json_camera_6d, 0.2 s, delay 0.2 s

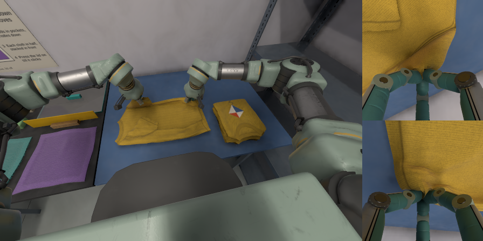R 53 -117 702, -7 25 97, -97 -23 -1, 0, tips 0 -9 143, 5 6 143, -5 4 142. L -203 -106 630, -5 19 98, -100 3 -5, 0, tips 0 8 142, 4 -6 142, -6 -4 142. Base. Head -12 54. Camera 551, 0 -58 -82
{"right": {"position": [0.053, -0.117, 0.702], "rotation": [-0.225, 0.941, -0.254, -0.972, -0.234, -0.007], "gripper": 0.000, "thumb": [0.000, -0.009, 0.143], "index": [0.005, 0.006, 0.143], "middle": [-0.005, 0.004, 0.142]}, "left": {"position": [-0.203, -0.106, 0.630], "rotation": [0.044, 0.981, -0.191, -0.998, 0.034, -0.053], "gripper": 0.000, "thumb": [0.000, 0.008, 0.142], "index": [0.004, -0.006, 0.142], "middle": [-0.006, -0.004, 0.142]}, "base": [0.000, 0.000, 0.000], "head": [-0.202, 0.950]}

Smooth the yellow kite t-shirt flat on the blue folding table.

{"right": {"position": [0.057, -0.108, 0.695], "rotation": [-0.209, 0.959, -0.190, -0.975, -0.220, -0.038], "gripper": 0.016, "thumb": [0.000, 0.008, 0.132], "index": [-0.016, -0.009, 0.124], "middle": [0.017, -0.009, 0.124]}, "left": {"position": [-0.197, -0.071, 0.617], "rotation": [0.010, 0.989, -0.145, -0.997, 0.000, -0.074], "gripper": 0.015, "thumb": [0.000, -0.009, 0.132], "index": [-0.015, 0.009, 0.124], "middle": [0.016, 0.009, 0.123]}, "base": [0.000, 0.000, 0.000], "head": [-0.204, 0.950]}
